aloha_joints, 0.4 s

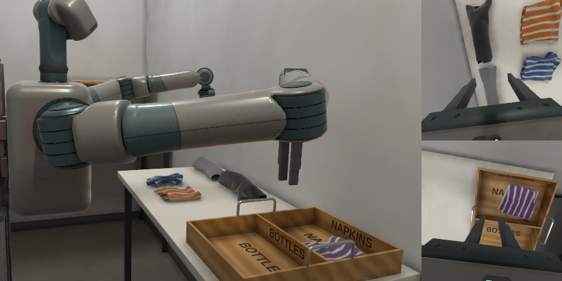R joints 100 32 -87 93 -81 98 -118, 633 -158 181, 0 0 -100, 0 -100 0, 40. L joints 103 57 -91 79 91 -92 -68, 688 489 190, 17 1 -99, -99 0 -17, 93. Torso joints 605. Base. Camera 10 -1048 445, 40 90 -16, 92 -40 4
[1.799, 0.995, -1.592, 1.372, 1.591, -1.607, -1.192, 0.72, 1.744, 0.554, -1.514, 1.622, -1.419, 1.708, -2.060, 0.31, 0.605, 0.000, 0.000, 0.000]

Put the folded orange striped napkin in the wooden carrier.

[1.799, 0.995, -1.592, 1.372, 1.592, -1.607, -1.192, 0.72, 1.753, 0.392, -1.507, 1.664, -1.394, 1.688, -1.860, 0.31, 0.605, 0.000, 0.000, -0.001]
